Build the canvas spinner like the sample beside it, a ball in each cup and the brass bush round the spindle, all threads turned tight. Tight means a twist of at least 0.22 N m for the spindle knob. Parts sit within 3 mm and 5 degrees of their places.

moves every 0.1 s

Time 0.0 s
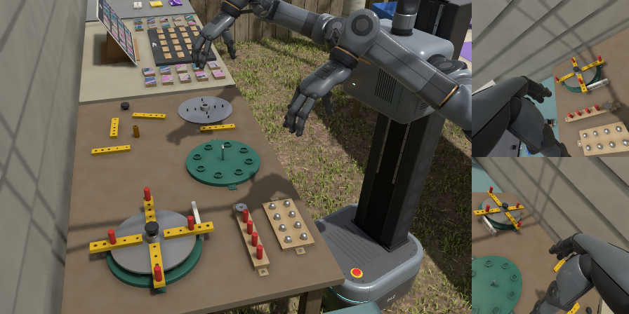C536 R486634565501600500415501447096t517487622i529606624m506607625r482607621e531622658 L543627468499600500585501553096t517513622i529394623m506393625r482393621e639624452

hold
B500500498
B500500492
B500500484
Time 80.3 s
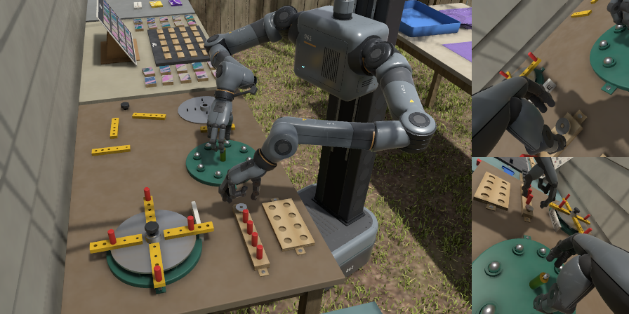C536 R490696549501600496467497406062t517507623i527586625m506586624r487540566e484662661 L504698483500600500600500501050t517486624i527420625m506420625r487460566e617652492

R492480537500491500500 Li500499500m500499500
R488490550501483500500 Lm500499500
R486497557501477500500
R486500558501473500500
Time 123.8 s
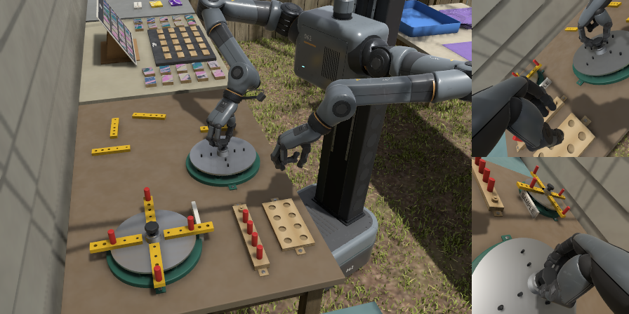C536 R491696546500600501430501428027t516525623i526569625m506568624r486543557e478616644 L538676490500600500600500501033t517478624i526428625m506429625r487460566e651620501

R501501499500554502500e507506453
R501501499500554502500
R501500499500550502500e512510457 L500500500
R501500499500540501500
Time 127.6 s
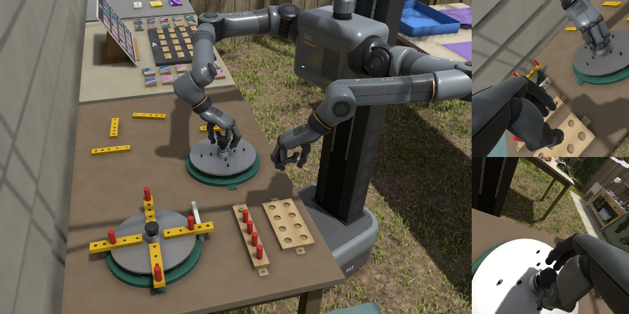C536 R490697546500600501599500486047t517515623i526578625m506578625r487540567e480631630 L538676490500600500600500501033t517478624i526428625m506429625r487460566e651620501

R500500499501446500500e520499450
R499500499501446501500
R499499499502446502500e523495460
R500500499502449502500e523486466
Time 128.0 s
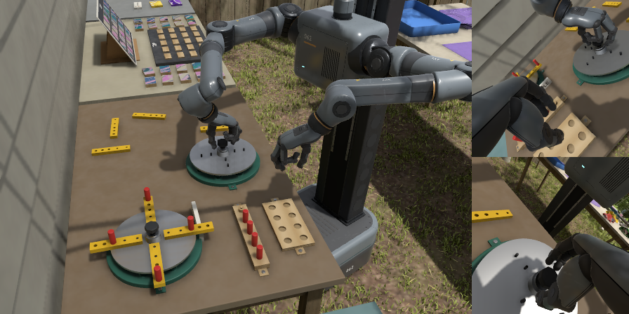C536 R490697546501600500584499554047t517515623i526578625m506578625r487540567e489632611 L538676490500600500600500501033t517478624i526428625m506429625r487460566e651620501

R499499499501458502500e518479475
R499499500501470502500
R499499501501485501500
hold
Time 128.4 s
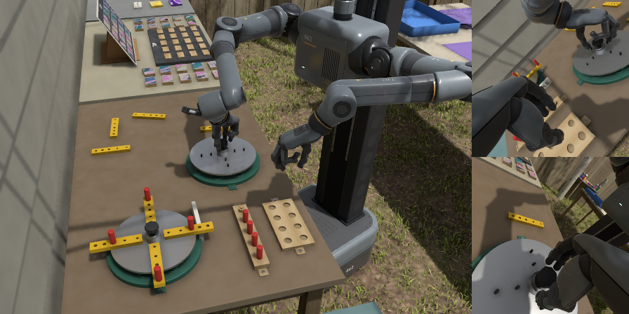C536 R491697546500600502542499591047t517515623i526578625m506578625r487540567e493627604 L538676490500600500600500501033t517478624i526428625m506429625r487460566e651620501

R499500500
hold
hold
Re499503501
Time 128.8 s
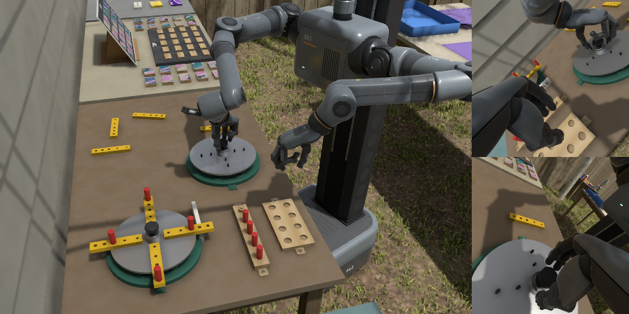C536 R490696546499600502542499591047t517515623i526578625m506578625r487540567e494627604 L538676490500600500600500501033t517478624i526428625m506429625r487460566e651620501

Re497510502
Rt500503500i500497500m500497500e496514504
R500500500t500505500i500495500m500495500
Rm500495500
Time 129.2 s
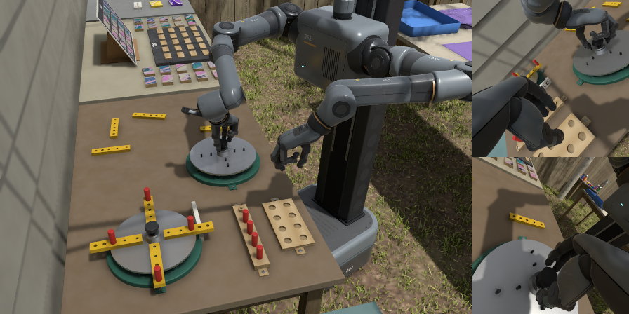C536 R490696546499600502542499591041t517518623i526575625m506575625r487540567e493631605 L538676490500600500600500501033t517478624i526428625m506429625r487460566e651620501

Rt500504500i500495500m500495500
Rt500504500i500495500m500495500
R500499500i500495500m500495500
Rt500504500i500495500m500495500
Rt500504500i500501500m500495500
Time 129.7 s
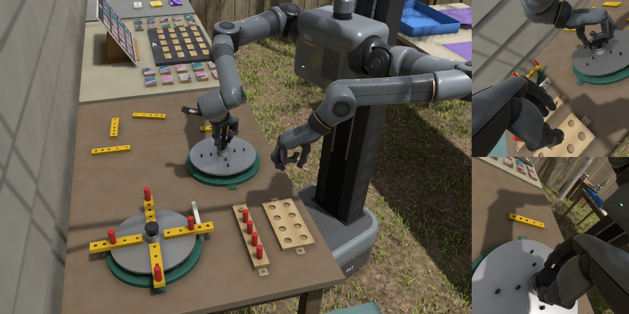C536 R490696546499600502542499591032t517522623i526570625m506569625r487540567e493630605 L538676490500600500600500501033t517478624i526428625m506429625r487460566e651620501

Rt500501500i500499500m500499500
Rt501511498i499493499m500495498r500500499
R500500500500502500500t502522494i499487497m500490496r500500497
R500500500499512500500
R500500500499525500500t502522494i499486497m500488496r500500497
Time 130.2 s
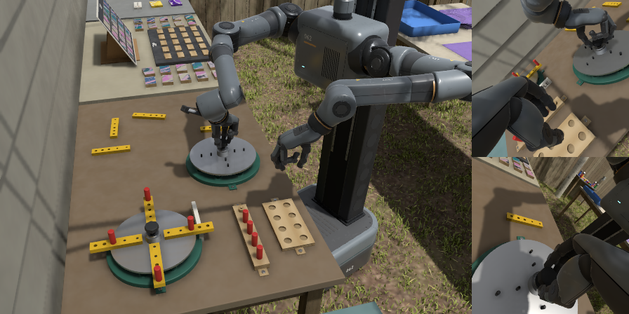C536 R490696546499600501549499587027t517524623i526569625m506568625r487540564e492631606 L538676490500600500600500501033t517478624i526428625m506429625r487460566e651620501

R500500500499539501500t502524493i499485496m500487495r500500497
R500500500499549501500r500500497e483499524
R500500501499552500500t503527492m500487495r500500497 Le499498500
R500501501499553500500t504530490i499484495m500485494r500500497
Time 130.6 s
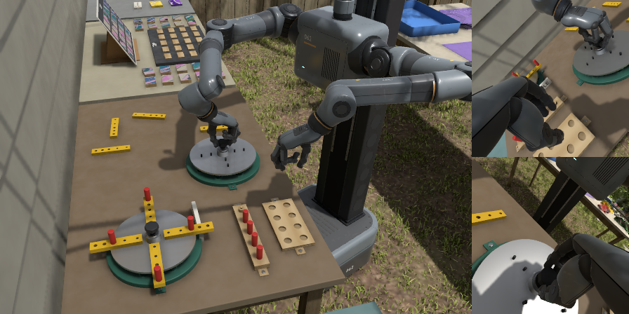C536 R490696546499600502593501537027t516524623i525568625m506567624r487540561e485631616 L538676490500600500600500501033t517478624i526428625m506429625r487460566e651620501

R501501501499554500500t505531489i499484495
R501501501498554501500r500501498e482492552
R501501501498553501500e487483549
R501501501499552500500
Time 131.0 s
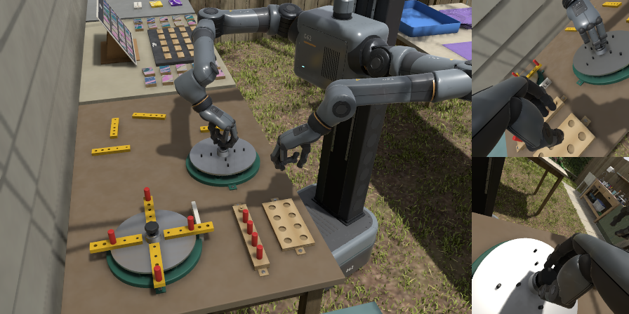C536 R490696546498600502594502467027t516524623i525568625m506567624r487541558e478626637 L538676490500600500600500501033t517478624i526428625m506429625r487460566e651620501

R501501501499548500500r500501499
R501501501499544501500e501472527
R501502501499539501500
R501501501499533501500r500501499
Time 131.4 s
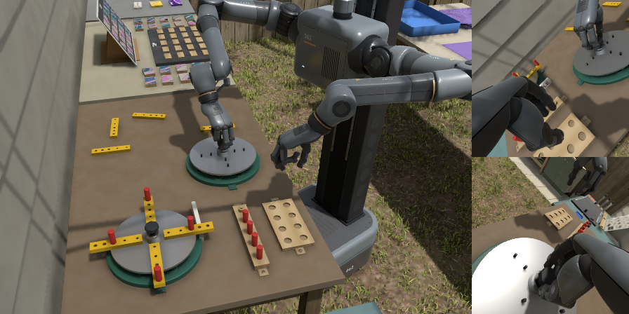C536 R490696546499600502550502413027t516524623i525568625m506567624r487542557e478615649 L538676490500600500600500501033t517478624i526428625m506429625r487460566e651620501

R501501501499529501500e507472502
R501501501499526501500
R502501501500528501500
R502502501500532501500
